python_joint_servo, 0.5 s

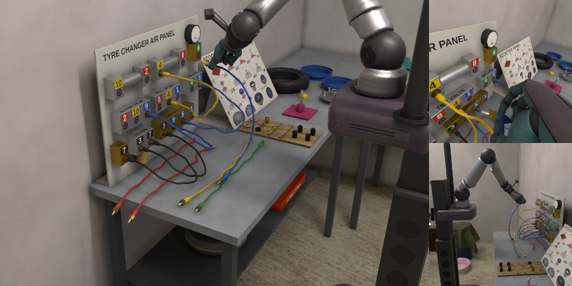R joints 29 43 67 117 80 -77 -12, 550 62 1156, 52 11 -85, 31 -95 6, 2, tips 18 34 106, 20 57 109, 7 45 62, -10 43 56, -22 42 51. Torso joints 845. Base. Camera -173 1310 1616, 44 -78 -45, -87 -50 1
arm.servo_j([0.514, 0.751, 1.167, 2.036, 1.399, -1.348, -0.215])
arm.gripper.move(0.002)
arm.move_thumb(0.018, 0.034, 0.106)
arm.move_index(0.020, 0.057, 0.109)
arm.move_middle(0.007, 0.045, 0.062)
arm.move_ring(-0.010, 0.043, 0.056)
arm.move_little(-0.022, 0.042, 0.051)
torso.move(0.845)
base.move(0.000, 0.000, 0.000)

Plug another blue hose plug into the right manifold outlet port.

arm.servo_j([0.537, 1.007, 0.957, 1.929, 1.241, -1.259, -0.137])
arm.gripper.move(0.000)
arm.move_thumb(0.019, 0.046, 0.100)
arm.move_index(0.021, 0.045, 0.101)
arm.move_little(-0.021, 0.041, 0.052)
